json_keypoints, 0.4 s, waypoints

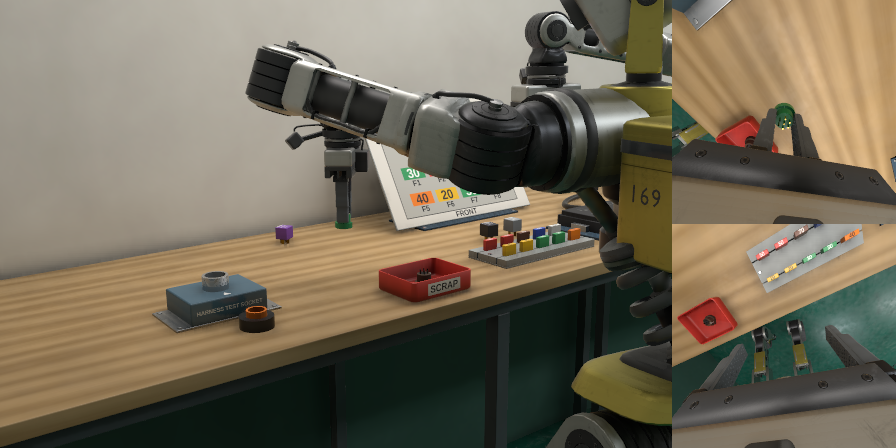R 369 -101 215, 0 0 -100, 0 -100 0, 110. L 507 219 119, 1 0 -100, 86 -52 1, 22. Base. Camera -717 716 407, 91 -36 -23, -37 -93 -3
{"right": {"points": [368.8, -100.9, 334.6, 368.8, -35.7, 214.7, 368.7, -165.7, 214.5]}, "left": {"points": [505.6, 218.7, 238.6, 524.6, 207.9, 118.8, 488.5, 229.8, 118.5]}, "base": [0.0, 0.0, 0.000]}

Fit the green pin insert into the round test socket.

{"right": {"points": [368.6, -100.6, 334.7, 368.7, -35.5, 214.7, 368.6, -165.5, 214.6]}, "left": {"points": [471.2, 333.8, 255.4, 477.0, 325.7, 135.4, 466.8, 342.9, 135.4]}, "base": [-0.1, 0.0, 0.000]}
